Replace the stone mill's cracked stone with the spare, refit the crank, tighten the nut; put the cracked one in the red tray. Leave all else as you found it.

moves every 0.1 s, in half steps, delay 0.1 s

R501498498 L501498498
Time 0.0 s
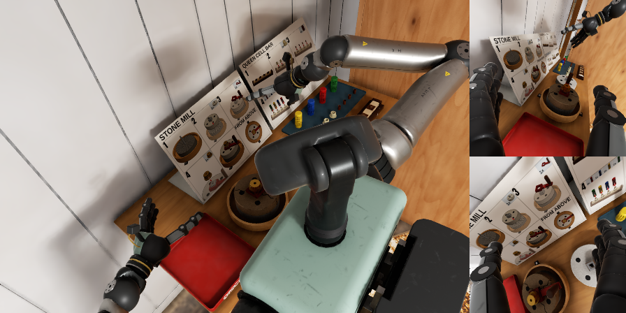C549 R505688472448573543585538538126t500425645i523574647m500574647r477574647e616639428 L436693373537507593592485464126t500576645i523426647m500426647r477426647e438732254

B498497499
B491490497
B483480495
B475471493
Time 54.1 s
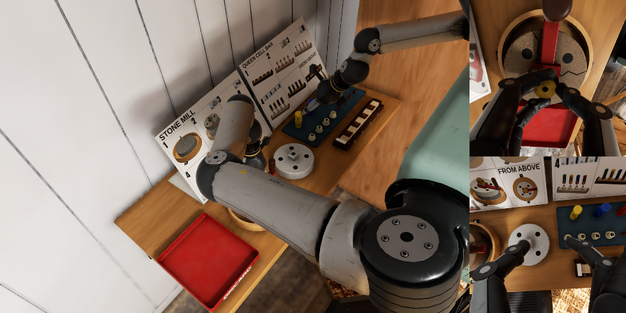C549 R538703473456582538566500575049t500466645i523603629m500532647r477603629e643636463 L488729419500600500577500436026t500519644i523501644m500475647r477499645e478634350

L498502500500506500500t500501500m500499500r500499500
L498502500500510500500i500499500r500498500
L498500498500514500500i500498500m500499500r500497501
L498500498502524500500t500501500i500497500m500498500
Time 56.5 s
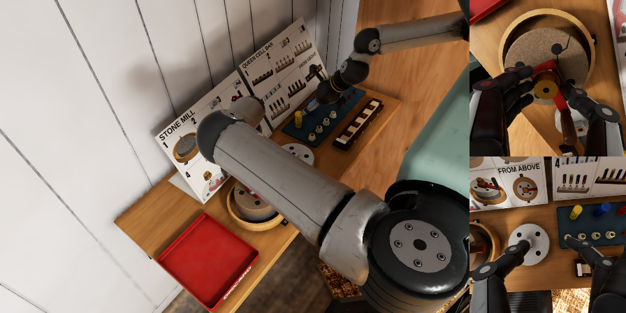C549 R538704473456582538566500575049t500466645i523603629m500532647r477603629e643636463 L487730420500600500478500598040t500529645i523473647m500472647r477472646e482615358

Re494502499 L501498496502610498500e503498503
L501498494502608498500e500500500
L499496496502608500500e502502502
L503502495500610500500e505510503
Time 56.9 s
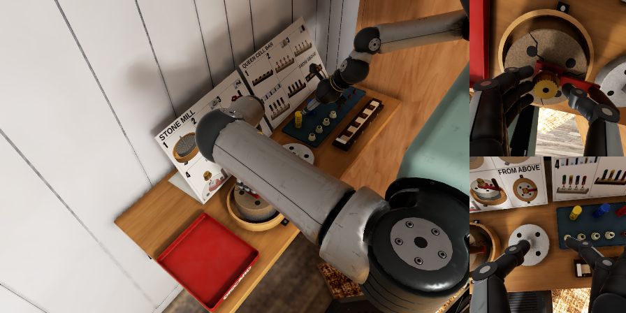C549 R538703473456582538566500575049t500466645i523603629m500532647r477603629e643636463 L487730420500600500557500582040t500529645i523473647m500472647r477472646e481614357

L503498497500610500500e505504503
L501496496502608500500
L501498496502602500500e510484508
L499496496500564500500
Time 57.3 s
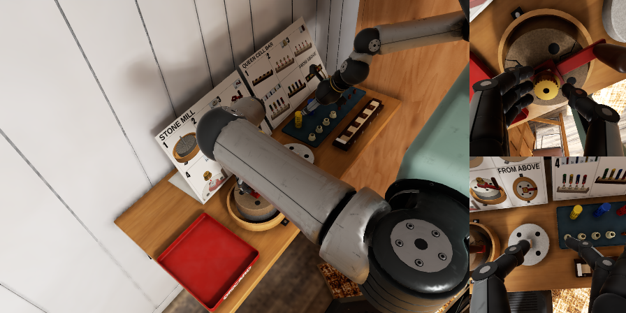C549 R538703473456582538566500575049t500466645i523603629m500532647r477603629e643636463 L488730419500600500599500514040t500529645i523473647m500472647r477472646e482613358

L501498494500522500500
hold
hold
Lt500498500i500502500m500502500r500501500
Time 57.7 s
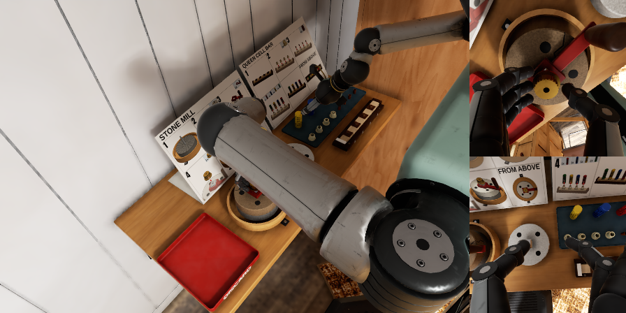C549 R538703473456582538566500575049t500466645i523603629m500532647r477603629e643636463 L488730419500600500600500495040t500529645i523473647m500472647r477472646e482611359

Lt500495500i500505500m500505500r500504500
Lm500505500
Lt500495500i500505500m500505500r500504500
L500498498500498500500t500495500i500505500m500501500r500504500
Lt500495500i500505500r500504500
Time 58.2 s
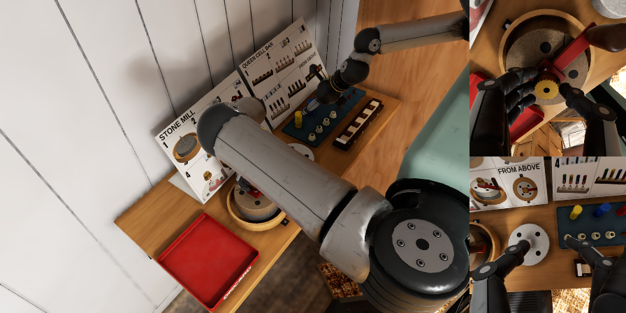C549 R538703473456582538566500575049t500466645i523603629m500532647r477603629e643636463 L487730419500600500600500495031t500524645i523478647m500476647r477476646e482611358

L501500496t500500501i500505500r500504500
Lt500501500i500505500r500504500
Li500505500r500504501
L501498496500498500500i500505500r500504500
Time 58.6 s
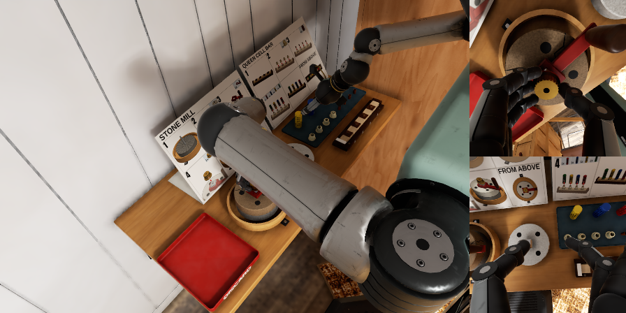C549 R538703473456582538566500575049t500466645i523603629m500532647r477603629e643636463 L488730419500600500600500496031t500523645i523484647m500475647r477481646e482611359

Li500505500r500504500
Li500505500r500505500
Li500505500r500505500
L501498496500498500500i500505500r500505500
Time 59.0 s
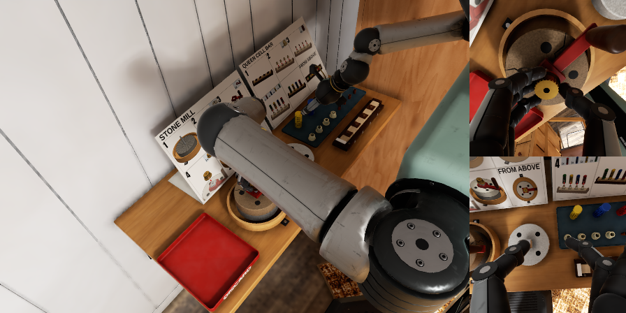C549 R538703473456582538566500575049t500466645i523603629m500532647r477603629e643636463 L488730419500600500600500497031t500524645i523489647m500475647r477485647e482612359

L501498496500494500500i500506500r500505500
L501498496500488500500t500499500i500504500r500501500
L501500496500478500500t500494498i500503498m500504499r500503498
L503500497500464500500t500489497i500505497m500506498r500505497
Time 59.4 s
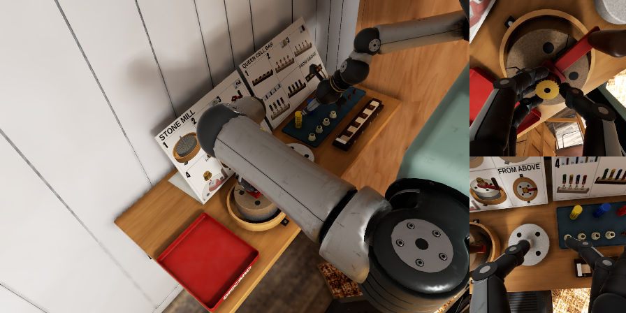C549 R538703473456582538566500575049t500466645i523603629m500532647r477603629e643636463 L487730419500600500600500504031t500524645i523492648m500476647r477487647e482612358

L503498497500434500500t500486496i500506497m500508498r500508497
L501498496500404500500t500488496i500507497m500507498r500509497
L501498496500392498500t500488496m500508498r500510497
L501498496500390498500r500510496
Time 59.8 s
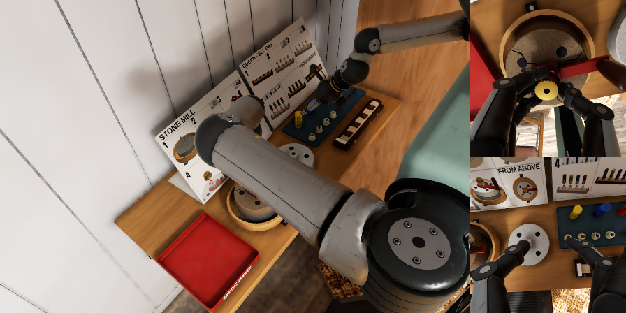C549 R538703473456582538566500575049t500466645i523603629m500532647r477603629e643636463 L487730419500600500583500556027t500521645i523492647m500477647r477486647e481616357

L500498498500390500500
L500498498500388500500
L501498496500390500500
L501498496500390500500
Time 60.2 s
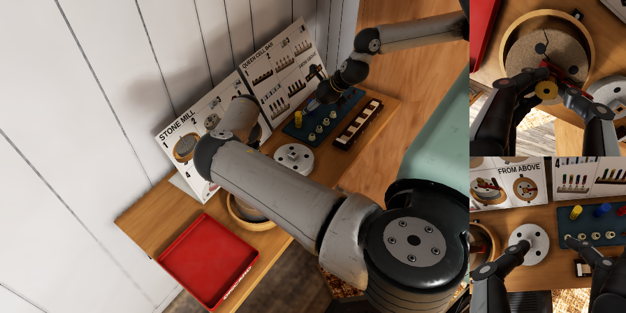C549 R538703473456582538566500575049t500466645i523603629m500532647r477603629e643636463 L487730419500600500513500599027t500521644i523492647m500477647r477486647e479623354

L500498498500390500500
L500498498500390500500
L501498496500392500500
L501498496500390500500e504514501
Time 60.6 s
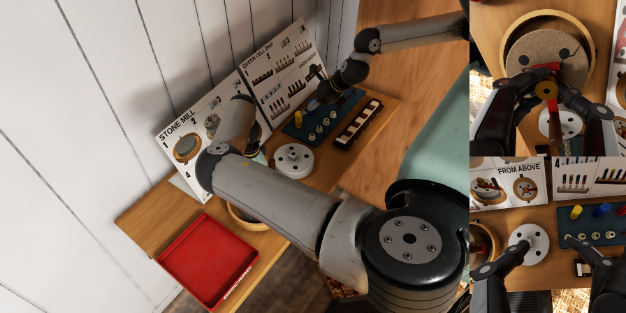C549 R538703473456582538566500575049t500466645i523603629m500532647r477603629e643636463 L487730419500600500435500576027t500521644i523492647m500477647r477486647e478630352

L500498498500390500500
L500498498500392500500e503500503
L501496496500390498500e501498504
L501496496500390500500e502500500
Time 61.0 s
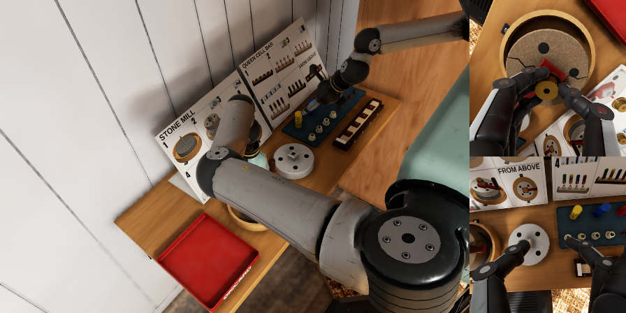C549 R538703473456582538566500575049t500466645i523603629m500532647r477603629e643636463 L487730419500600500400500504027t500521645i523492647m500477647r477486647e478632351

L499498496500390500500e502498502
L501498496500392500500e503500505
L501496496500390500500e502496502
L501496496500390500500e503498505
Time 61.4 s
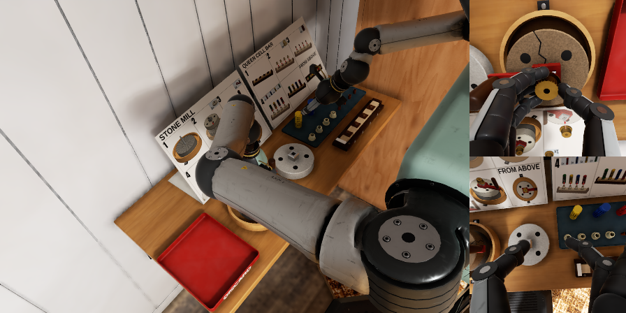C549 R538703473456582538566500575049t500466645i523603629m500532647r477603629e643636463 L487730419500600500430500428027t500521645i523492647m500477647r477486647e478632351

L501496496500390500500e503504503
L501498496500390500500e503500505
L501498496500392500500e503500505
L501496496500390500500e503500505
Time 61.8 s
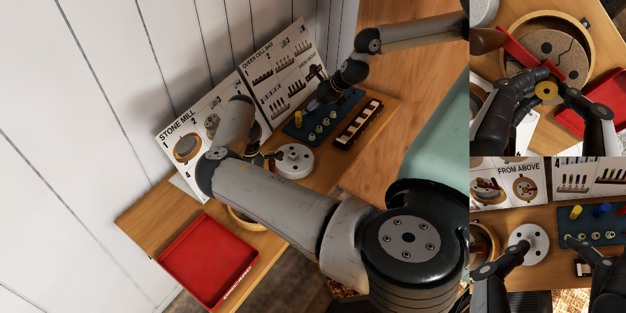C549 R538703473456582538566500575049t500466645i523603629m500532647r477603629e643636463 L487729419500600500507500400027t500521645i523492647m500477647r477486647e478632351

L501496496500390500500
L501496496498398500500
L501498496500436500500
L501498496500478500500
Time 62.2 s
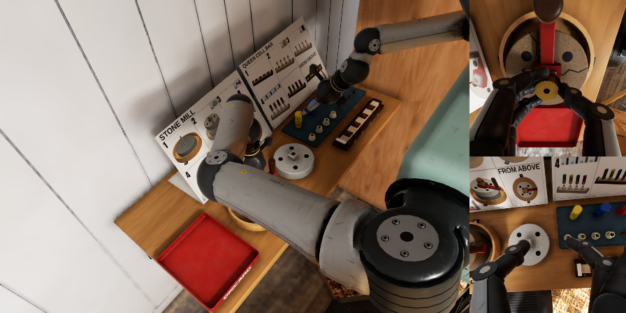C549 R538703473456582538566500575049t500466645i523603629m500532647r477603629e643636463 L488729419500600500574500433027t500521645i523492647m500477647r477486647e478634351

Lt500491497i500505498m500507498
Lt500493498r500502500
Lt500491497m500511497r500499501
L500490498t500492497m500510497r500498501
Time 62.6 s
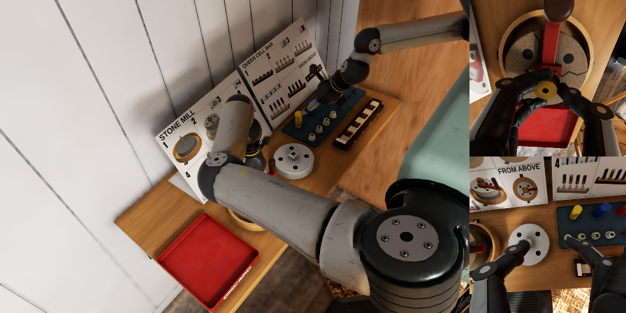C549 R538703473456582538566500575049t500466645i523603629m500532647r477603629e643636463 L488729419500600500577500436027t500520644i523497645m500476647r477493645e478635350

L500482498t500494498i500499500
L501472496e495474503
L501462496t500493498r500501500e493458505
L497442493i500501500m500511497e488444499
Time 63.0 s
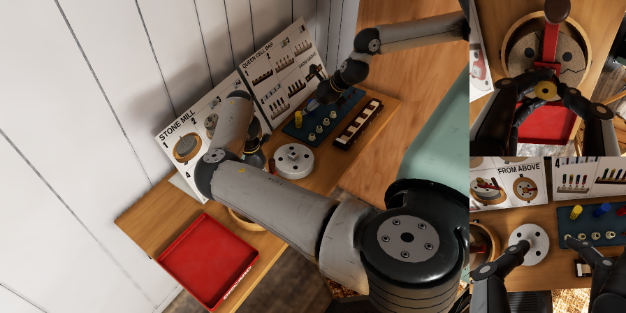C549 R538703473456582538566500575049t500466645i523603629m500532647r477603629e643636463 L488725419500600500577500436027t500520644i523497645m500475647r477492645e477632350

L493426486i500501500e482430496
L477428466t500491497e472420479
Re498498502 L459440444t500490497i500502500m500512497r500502500e461418456
L445452426t500489496i500502499r500502499e456432439
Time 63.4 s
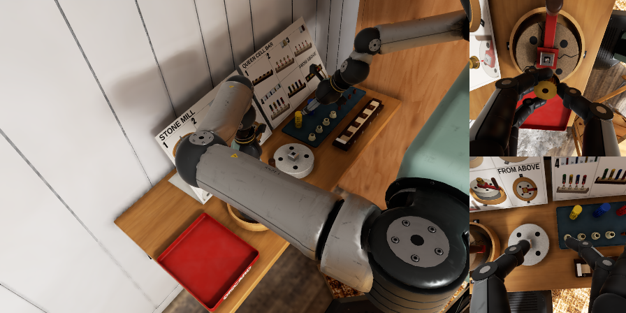C549 R538703473456582538566500575049t500466645i523603629m500532647r477603629e643636463 L484711415500600500577500436027t500520644i523497645m500475647r477492645e472617347

L441462417500500500500m500513496r500503499e455458426
L441466417m500514496e458470421
R501498496 L441468417
R495498487 L438466419e472470424
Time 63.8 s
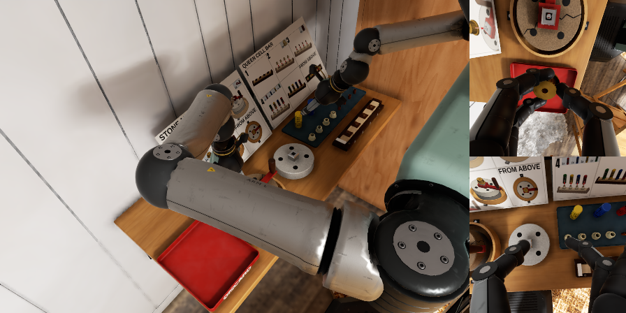C549 R538703473456582538566500575049t500466645i523603629m500532647r477603629e643636463 L471703397500600500577500436027t500519644i523499644m500475647r477493645e462606331

R486500472 L440466419e480458426
R472502451 L441466417e484464425
R458502431500502498500 L440466419e486478423
R449502417 L438468419e490484426
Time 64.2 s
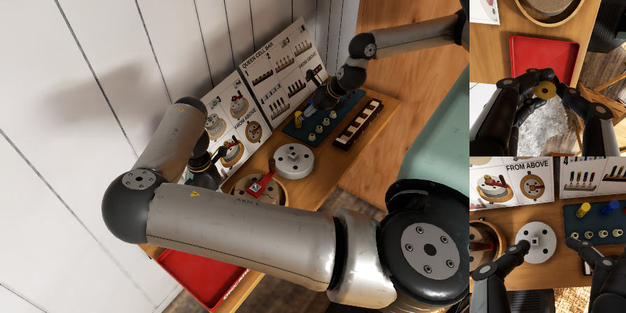C549 R534704466456582538566500575049t500466645i523603629m500532647r477603629e638639463 L458696380500600500577500436027t500519644i523499644m500475647r477493645e457598312

R444502410e383512509 L438468419e496484425
R443504407500500500500e369486510 L444470422e496488434
R443502407e356464505 L454472432e500490445
R446506410498500500500e349442495 L468478452e501484467
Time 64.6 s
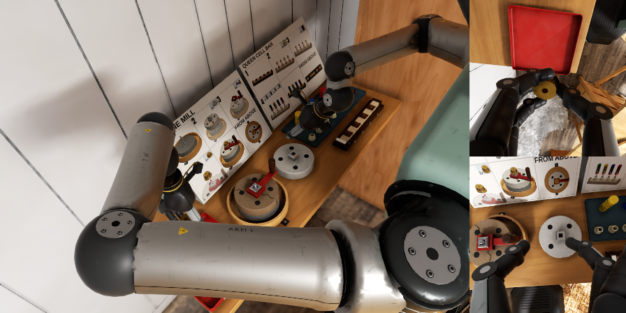C549 R521705446457582538566500575049t500466645i523603629m500532647r477603629e614642465 L445690363500600500577500436027t500519644i523499644m500475647r477493645e455595295

R450508421e360432485 L480486469e503476484
R461524446e398450477 L493492486
R470538471e437472480 L500494498
R483538492e470486487
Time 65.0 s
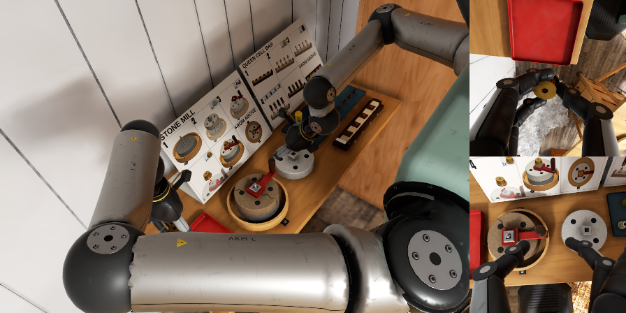C549 R511709432457582538566500575049t500466645i523603629m500532647r477603629e585630462 L440688357500600500577500436027t500519644i523499644m500475647r477493645e456591289

R493530505e493498494
R499516504
R502504500500500500500
R502496498
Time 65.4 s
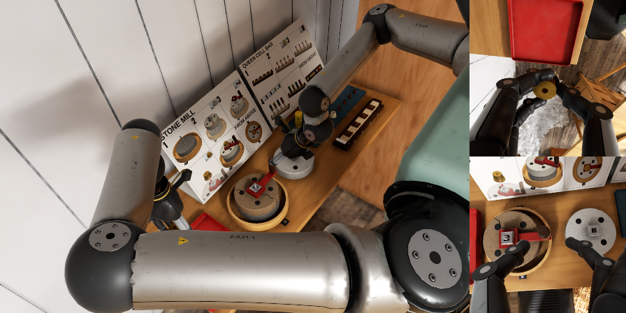C549 R509715432457582538566500575049t500466645i523603629m500532647r477603629e581628461 L440687357500600500577500436027t500519644i523499644m500475647r477493645e456592289

hold
hold
hold
hold
R506498499 L505496503
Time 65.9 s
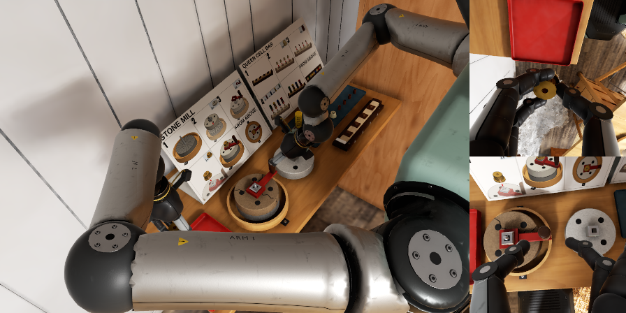C549 R508714432457582538566499575049t500466645i523603629m500532647r477603629e581628461 L440687357500600500577500436027t500519644i523499644m500475647r477493645e456592289

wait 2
L502498498
hold
R500506500t500503500m500497500 Lt500491497m500515495
R494518501t500505500m500495500
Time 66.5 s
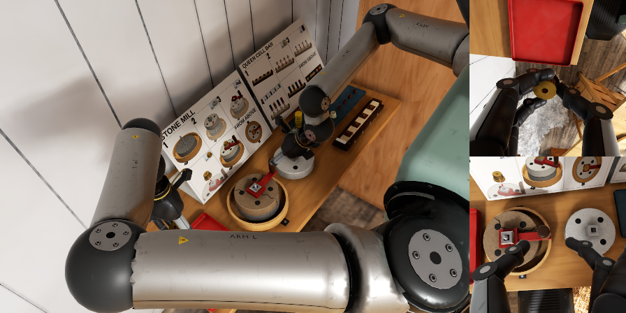C549 R509714432457582538566499575049t500466645i523603629m500532647r477603629e581628461 L441687358500600500577500436027t500519644i523499644m500475647r477493645e456592289

R487534503500498500500
R482548508498498502500t500505500m500495500
R481546510498498502500t500505500m500495500
R487532511t500505500m500495500
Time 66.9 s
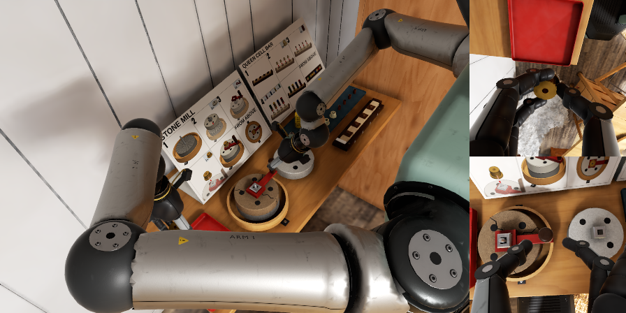C549 R506722433457582537566500576040t500470645i523603629m500528647r477603629e582632460 L441687357500600500577500436027t500520644i523499644m500476647r477493645e456592289

R494516507t500505500m500495500
R500504502t500505500m500495500
Rt500505500m500495500
Rt500505500m500495500
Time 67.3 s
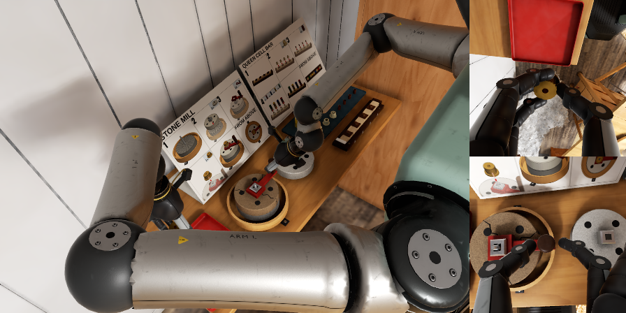C549 R503727435457582537565500576029t500475645i523603629m500522647r477603629e582634460 L441687358500600500577500436027t500520644i523499644m500476647r477493645e456592289

Rt500505500m500495500
Rt500505500m500495500
Rt500501500m500498500
Rt500509497i500497503m500486494r500497503
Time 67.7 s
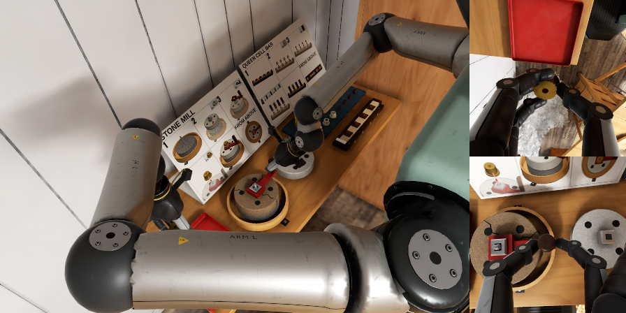C549 R503727435457582537565500576020t500480645i523603629m500518647r477603629e582634460 L441687357500600500577500436027t500520644i523499644m500476647r477493645e456592289

Rt500517492i500494505m500473486r500494505
Rt500524489m500465480
Rt500523489i500494505m500467482r500494505
Ri500494505m500467482r500494505
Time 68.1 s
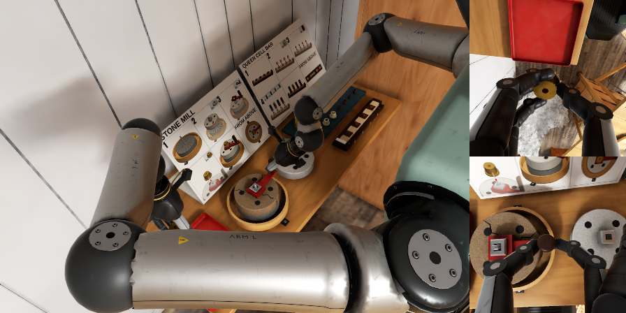C549 R503727435457582537565500576017t500481644i523597633m500516646r477597633e582634460 L441687358500600500577500436027t500520644i523499644m500476647r477493645e456592289

Ri500494505r500493505
R502492498i500493505
R502482500r500495504
R502472500r500494504
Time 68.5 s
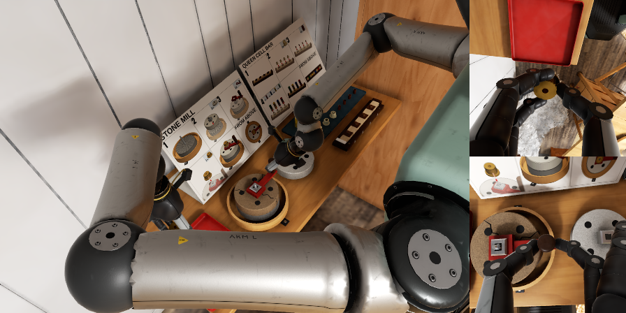C549 R503726435457582537565500576017t500481644i523591639m500516646r477590639e582634460 L441687358500600500577500436027t500520644i523499644m500476647r477493645e456592289

R502468500i500497502r500493504
R504458499i500497502r500497502
R506446499r500498501
R516444502r500498501
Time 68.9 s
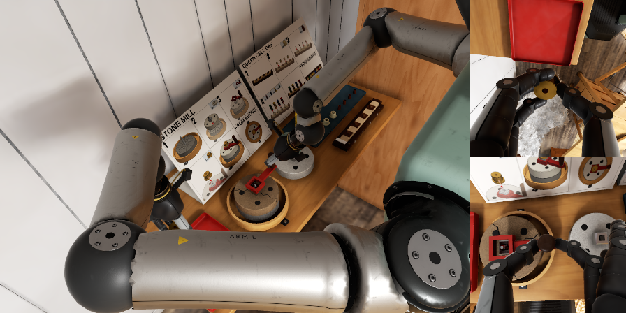C549 R503718435457582537565500576017t500481644i523587641m500516646r477585642e582631461 L441687358500600500577500436027t500520644i523499644m500476647r477493645e456592289

R536458504r500499500
R560478507r500499500
R585500513r500498501
R599518516r500497502
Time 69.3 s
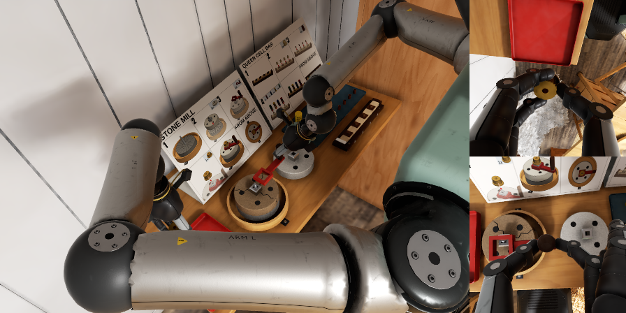C549 R512711436457582537565500576017t500481644i523586642m500516646r477583643e587626464 L440687357500600500577500436027t500520644i523499644m500476647r477493645e456592289

R603530515
R601536514e611510515
R599542514r500500499e623506507
R586550511e628518498
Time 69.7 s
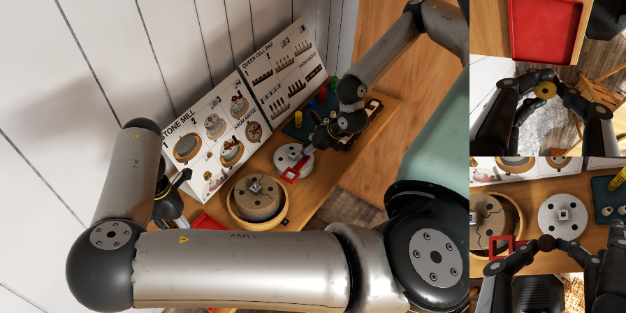C549 R534719440457582537565500576017t500481644i523586642m500516646r477581645e609628468 L441687358500600500577500436027t500520644i523499644m500476647r477493645e456591289

R568562509e609528487
R552574507502498500500r500497501e567526486
R527580506
R508576502
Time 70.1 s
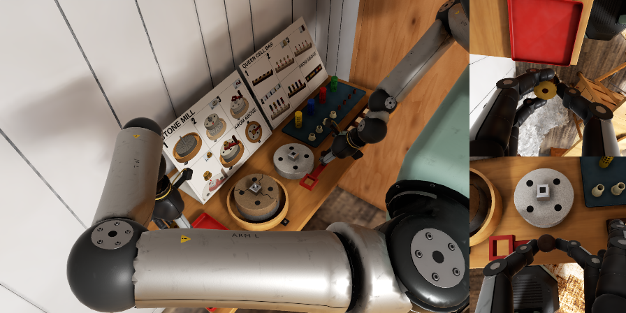C549 R548734442458583537565499576017t500481644i523586642m500516646r477580644e631633466 L441687358500600500577500436027t500520644i523499644m500476647r477493645e456591289

R498562498
R498544498
R501528496
R503516497
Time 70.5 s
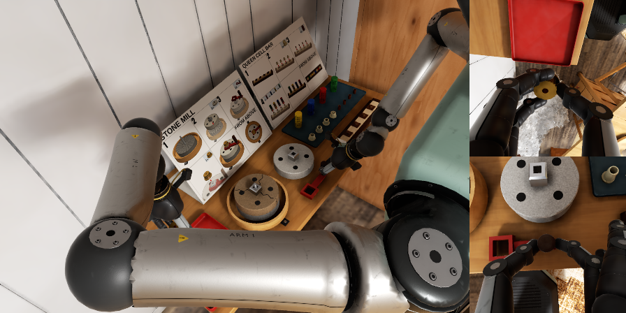C549 R548747443457582537565499576017t500481644i523586642m500516646r477578645e627639465 L440688358500600500577500436027t500520644i523499644m500476647r477493645e456591290

R503508497500500502500
hold
hold
Rt500519492m500471486
Rt500508497m500487495
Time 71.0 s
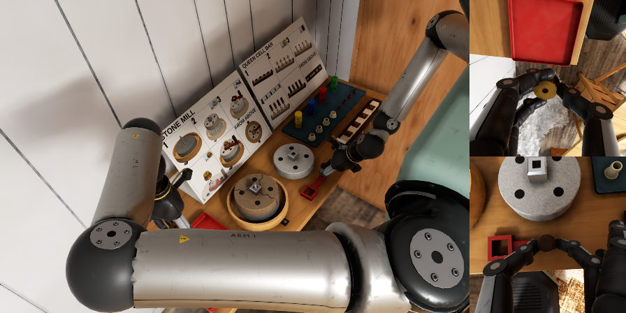C549 R548748442457582537565500576017t500481644i523586642m500516646r477578645e626641465 L441687358500600500577500436027t500520644i523499644m500476647r477493645e456591289

Rt500499500m500500501
Rm500501500
Rt500499500
Rm500500499
Rt500498500m500501500
Rt500494500i500504497m500507500r500506497
Rt500490500i500509494m500510500r500513493
R502496498t500497500i500512491m500504500r500514492
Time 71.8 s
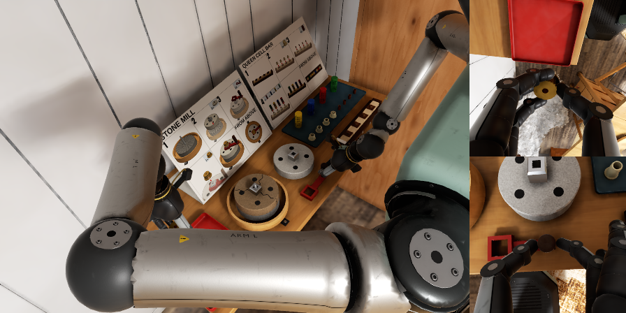C549 R548748442457582537565500576027t500476644i523587641m500521646r477580644e626641465 L441687358500600500577500436027t500520644i523499644m500476647r477493645e456591289

R505488495t500497500m500503500r500514492
R508474492t500496500i500508494m500504500r500511492
R509454486502500502500t500492500i500507494m500508500r500510493
R504436480503500503500t500489500i500508493m500510500r500507494
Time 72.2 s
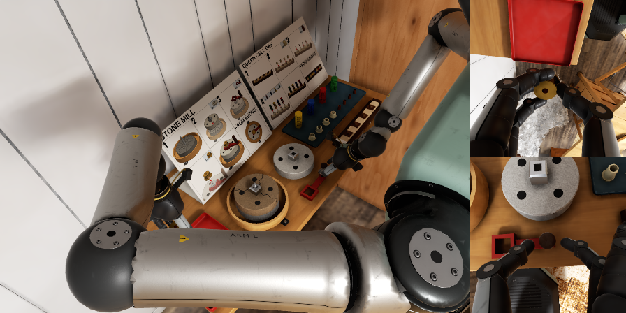C549 R549744441456582537565500576038t500471645i523596635m500527646r477596635e627639465 L441687358500600500577500436027t500520644i523499644m500476647r477493645e456591289

R480432477507502506500t500492500i500504496m500508500
R454434475512502511500i500504496
R435442471512502511500r500503497e438506505
R426452465512500511500i500502498e431518499
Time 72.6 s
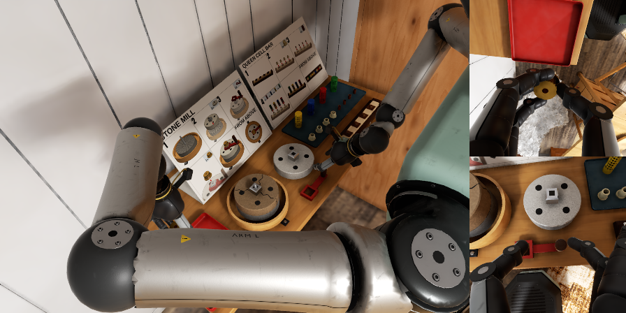C549 R543730437452577542566499576055t500463645i523599632m500536646r477600632e626637466 L441687358500600500577500436027t500520644i523499644m500476647r477493645e456591289

R422466462508500508500e449554482
R423480458505502503500e468592468
R422486456503502503500e471610448
R423498450i500503498e462608440
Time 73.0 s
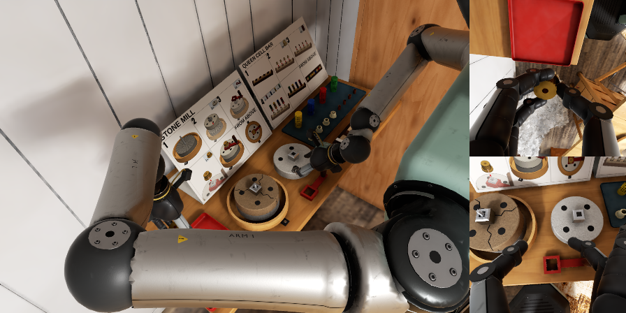C549 R524723428449572547566498575056t500462645i523598633m500536646r477600631e615648463 L440687358500600500577500436027t500520644i523499644m500476647r477493645e456591289

R417500451i500505496e444590438
R415500450i500504496
R423504452i500503497
R432510456i500502498
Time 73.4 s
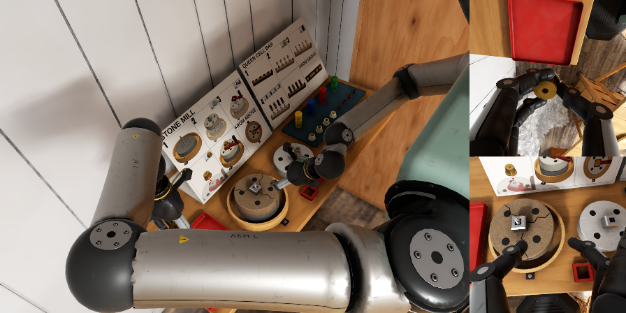C549 R506724417449572547566499575056t500462645i523600631m500536646r477600631e604668449 L441687358500600500577500436027t500520644i523499644m500476647r477493645e456591289

R450510468i500504496
R471510481i500504496
R488506491
Ri500502498
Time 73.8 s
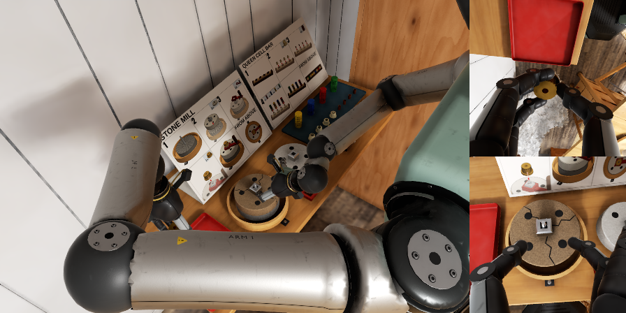C549 R496726411448572547566498575056t500462645i523600632m500536646r477600631e592671442 L440687357500600500577500436027t500520644i523499644m500476647r477493645e456591289

hold
R504498499500500500500
hold
R502500500t500501500i500504496m500499500r500502498
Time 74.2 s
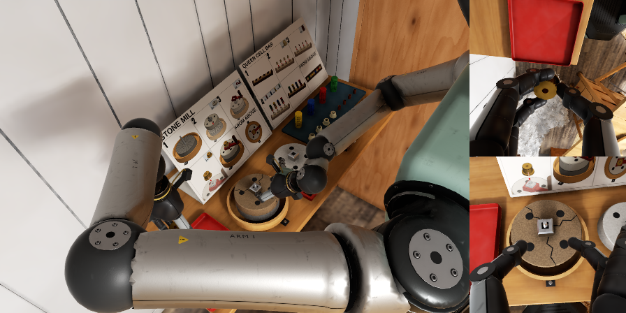C549 R496726410448572547566498575056t500462645i523599633m500536646r477600631e591671442 L441687357500600500577500436027t500520644i523499644m500476647r477493645e456591289

R495506505t500504500m500496500
R485516511t500505500m500495500
R476528517
R468536524500498500500t500505500i500504496m500495500e457466509
